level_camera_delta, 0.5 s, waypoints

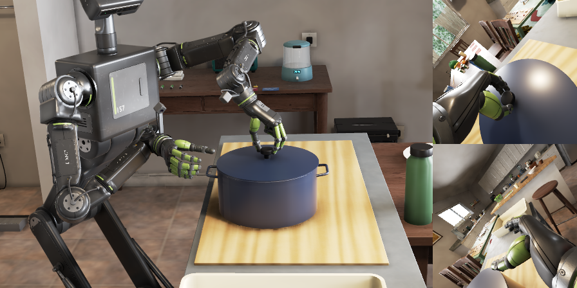R -66 606 1652, 93 11 -34, -34 -5 -94, 86, tips 15 -4 124, 21 97 125, 4 97 125, -12 98 121, -28 96 106. L 111 639 1784, 0 100 0, -93 0 36, 29, tips 15 -25 124, 24 -69 125, 6 -69 125, -10 -43 56, -22 -42 51. Base. Camera 1634, -2 33 94, 100 5 0

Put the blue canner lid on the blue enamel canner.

R500500500t500499500i500501500m500500500r500501500l500500500 L500501501500500500505t500504500i500497500m500497500r500500500l501500501 B500500500
